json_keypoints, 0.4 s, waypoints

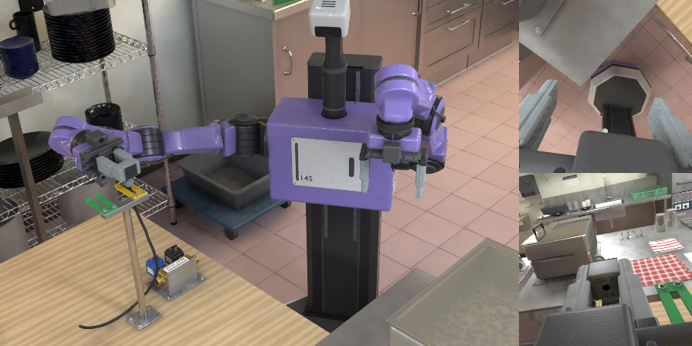R 656 -302 348, 50 87 -1, 87 -50 0, 27. L 554 209 305, 0 0 -100, 0 -100 0, 94. Base. Camera 1805 329 1084, -82 -26 -51, -27 96 -5
{"right": {"points": [596.4, -406.3, 349.0, 636.0, -290.6, 347.6, 676.9, -314.2, 347.5]}, "left": {"points": [553.6, 209.0, 424.8, 553.6, 152.0, 304.8, 553.6, 266.0, 304.8]}, "base": [0.0, 0.0, 0.000]}

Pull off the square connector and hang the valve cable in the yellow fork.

{"right": {"points": [597.2, -405.2, 340.7, 641.2, -292.0, 339.4, 673.6, -310.8, 339.3]}, "left": {"points": [553.6, 208.9, 424.8, 553.6, 151.9, 304.8, 553.6, 265.9, 304.8]}, "base": [-0.1, 0.0, 0.000]}
